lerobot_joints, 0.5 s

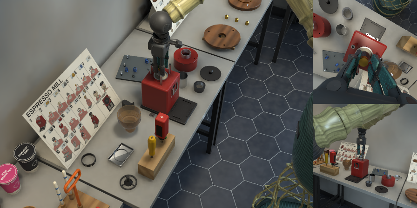R joints 130 42 40 103 -65 -66 -131, 745 -271 236, 0 -1 -100, 11 99 -1, 29. Torso joints 643. Base. Camera 485 972 1452, 14 -64 -75, -98 -21 0
{"j1.pos": 130.1, "j2.pos": 41.6, "j3.pos": 40.3, "j4.pos": 103.4, "j5.pos": -64.6, "j6.pos": -66.0, "j7.pos": -130.6, "grip.pos": 26, "t1.pos": 643.0, "forward.pos": 0.0, "left.pos": 0.0, "turn_left.pos": 0.0}

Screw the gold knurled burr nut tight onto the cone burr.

{"j1.pos": 129.7, "j2.pos": 41.9, "j3.pos": 41.1, "j4.pos": 103.3, "j5.pos": -65.1, "j6.pos": -66.5, "j7.pos": -136.1, "grip.pos": 14, "t1.pos": 642.1, "forward.pos": 0.0, "left.pos": 0.0, "turn_left.pos": 0.0}
